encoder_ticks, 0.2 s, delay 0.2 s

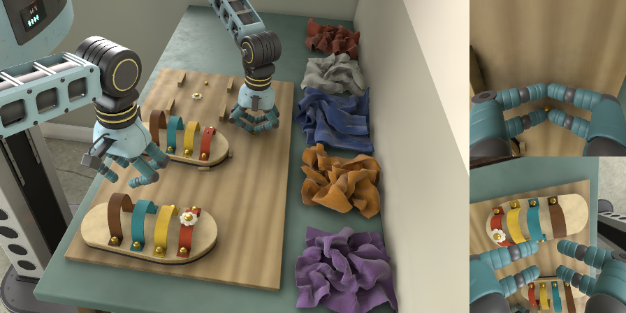R joints 106 72 -113 136 -93 81 73, 344 -239 140, 0 -1 -100, -98 18 0, 20, tips 19 -18 109, 19 18 109, -19 18 109, -19 -18 109. L joints 77 20 -100 70 -97 72 52, 531 93 8, 0 -1 -100, 100 0 0, 0, tips 18 6 109, 19 -7 108, -19 -9 109, -19 9 109. Torso joints 703. Base. Camera 569 -697 663, -7 72 -69, 99 14 4
3256,2872,757,3593,991,2974,2877,20,19,-18,109,19,18,109,-19,18,109,-19,-18,109,2925,2279,905,2845,949,2862,2640,0,18,6,109,19,-7,108,-19,-9,109,-19,9,109,703,0,0,2048

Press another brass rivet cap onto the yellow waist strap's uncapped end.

3256,2872,758,3594,992,2975,2877,20,19,-18,109,19,18,109,-19,17,109,-19,-17,109,2983,2347,890,3037,951,2890,2758,0,18,5,108,19,-5,108,-19,-5,107,-19,5,107,703,0,0,2048
